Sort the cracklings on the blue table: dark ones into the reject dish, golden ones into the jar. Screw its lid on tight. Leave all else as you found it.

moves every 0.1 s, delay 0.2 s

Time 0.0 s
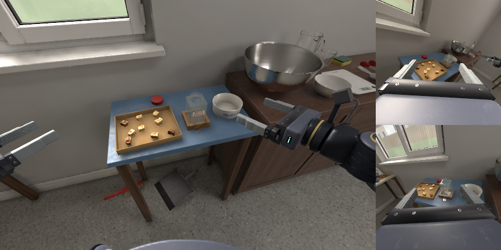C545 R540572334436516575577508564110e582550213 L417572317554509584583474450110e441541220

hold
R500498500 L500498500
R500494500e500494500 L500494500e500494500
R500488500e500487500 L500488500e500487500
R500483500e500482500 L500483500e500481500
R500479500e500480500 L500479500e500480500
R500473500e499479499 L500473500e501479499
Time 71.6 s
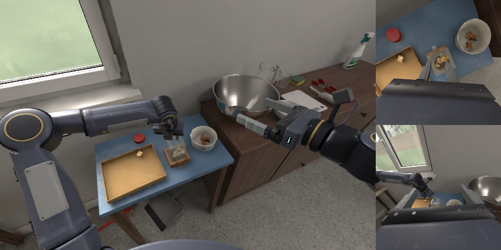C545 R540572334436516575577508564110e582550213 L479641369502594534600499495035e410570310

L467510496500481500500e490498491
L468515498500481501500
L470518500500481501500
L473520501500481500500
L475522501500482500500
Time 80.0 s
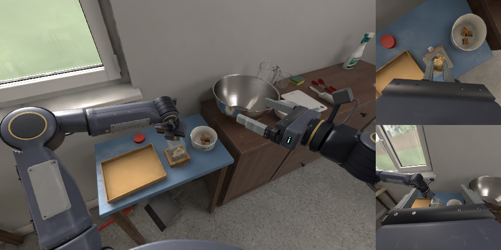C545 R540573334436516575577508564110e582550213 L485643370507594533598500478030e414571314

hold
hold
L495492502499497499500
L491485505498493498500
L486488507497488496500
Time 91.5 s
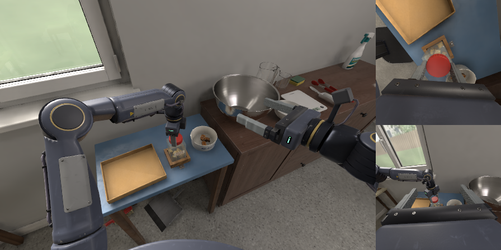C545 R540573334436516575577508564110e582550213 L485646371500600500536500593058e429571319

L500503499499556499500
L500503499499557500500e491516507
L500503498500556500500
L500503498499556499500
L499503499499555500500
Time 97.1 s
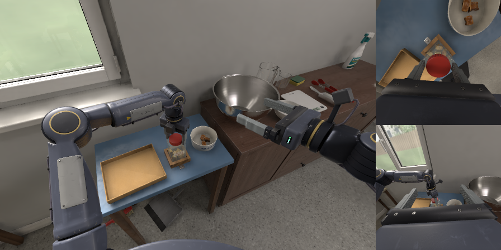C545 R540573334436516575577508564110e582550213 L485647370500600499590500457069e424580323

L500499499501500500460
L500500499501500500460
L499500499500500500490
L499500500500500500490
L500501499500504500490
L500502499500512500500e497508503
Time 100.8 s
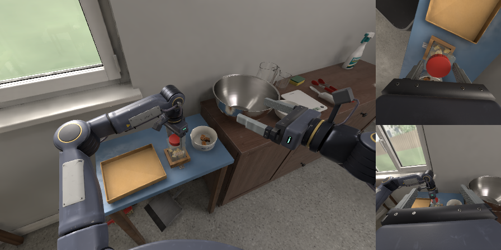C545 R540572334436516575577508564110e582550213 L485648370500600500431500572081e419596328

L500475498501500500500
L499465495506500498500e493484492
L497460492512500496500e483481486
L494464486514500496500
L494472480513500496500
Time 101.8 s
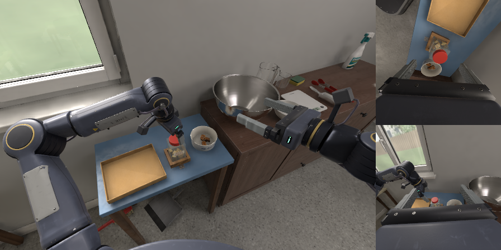C545 R540572334436516575577508564110e582550213 L482624359509595529430485570110e405582315

hold
hold
hold
hold
hold
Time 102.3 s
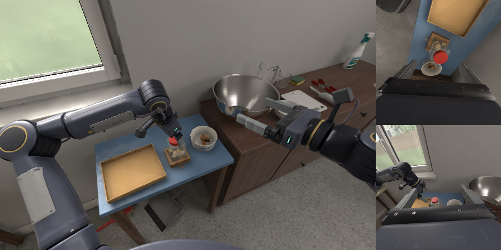C545 R540572334436516575577508564110e582550213 L482624358509595529430485570110e404581314

hold
hold
hold
hold
hold
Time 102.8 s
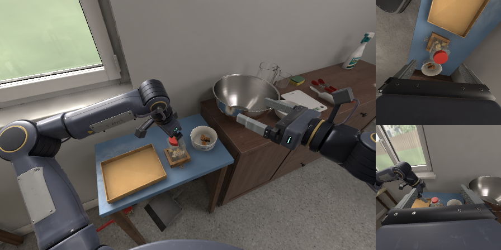C545 R540572334436516575577508564110e582550213 L482624358509595529430485570110e404581314

done
